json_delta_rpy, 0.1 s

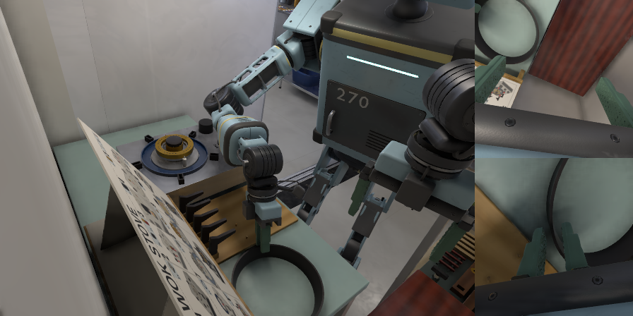R 500 -28 841, 20 30 -93, 51 78 36, 20. L 520 192 1098, 0 0 -100, 0 100 0, 110. Base. Camera 912 192 1426, -64 -50 -59, -66 75 8

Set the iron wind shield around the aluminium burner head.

{"right": {"position": {"x": 0.6, "y": 1.0, "z": -3.6}}}
